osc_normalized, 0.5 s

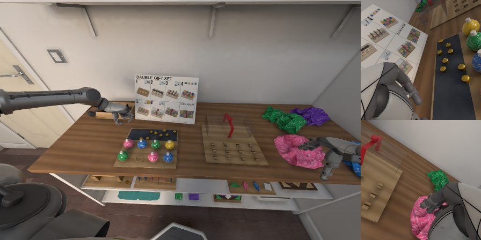R 477 -400 959, 0 0 -100, 100 0 0, 104, tips 9 -10 133, 25 112 135, 6 113 135, -11 113 131. L 558 458 884, 2 -1 -100, -66 76 -2, 12, tips 16 -31 122, 18 -71 123, 7 -47 80, -11 -44 71. Base. Head 14 42. Camera 135 21 1373, 72 18 -67, 24 -97 0

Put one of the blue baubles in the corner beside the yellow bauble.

[0.001, -0.002, -0.002, 0.000, 0.000, 0.000, -1.00, 0.000, 0.000, 0.000, 0.000, 0.000, 0.000, 0.000, 0.000, 0.000, 0.000, 0.000, 0.000, -0.276, -0.476, -0.001, 0.013, 0.006, -0.592, 0.77, 0.000, 0.000, 0.000, 0.000, 0.000, 0.000, 0.000, 0.000, 0.000, 0.000, 0.000, 0.000, 0.000, 0.000, 0.000, 0.000, 0.000]
